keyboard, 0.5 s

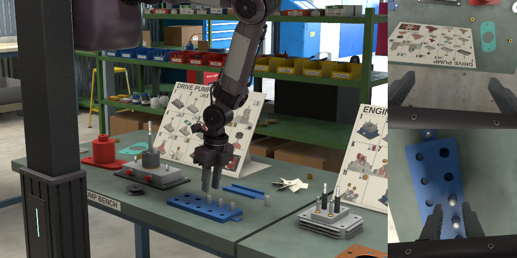R 42 510 1453, -10 99 10, 73 0 68, 28. L -44 24 1960, 0 100 0, -74 0 68, 110. Base. Camera 574, 0 23 97, 100 1 0

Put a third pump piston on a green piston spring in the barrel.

R> f30 s1
